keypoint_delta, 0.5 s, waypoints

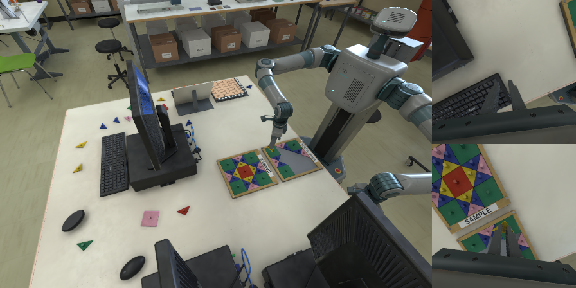R 325 873 736, 0 100 0, 29 0 96, 11. L 589 869 335, 0 100 0, -2 0 100, 26. Base. Camera 959, 0 76 65, 100 0 0

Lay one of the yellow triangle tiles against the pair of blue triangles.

R555510460513501504490501497 L500500500500500500500500500 B500500500
